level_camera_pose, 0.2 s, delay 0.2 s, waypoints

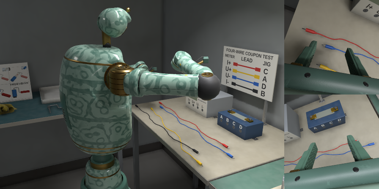R 305 364 1196, 65 71 26, 32 5 -94, 67. L 98 525 1687, 53 83 18, 47 -11 -88, 64. Base. Camera 1492, -1 31 95, 100 2 0
R576591549565571526532505406067 L524631672553583518547489412064 B500500500

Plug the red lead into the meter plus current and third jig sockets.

R583607546565576498493503400057 L531642675537585537578493437054
